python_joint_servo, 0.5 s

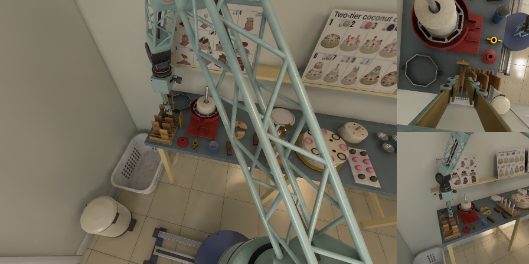R joints -40 50 93 0 37 -49, 675 539 145, 0 -1 -100, -100 1 0, 27. Torso joints 264. Base. Camera 51 227 844, 58 13 -81, 22 -97 0
arm.servo_j([-0.697, 0.873, 1.632, -0.008, 0.642, -0.861])
arm.gripper.move(0.027)
torso.move(0.264)
base.move(0.000, 0.000, 0.000)

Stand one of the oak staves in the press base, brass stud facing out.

arm.servo_j([-0.691, 0.890, 1.635, 0.007, 0.617, -0.888])
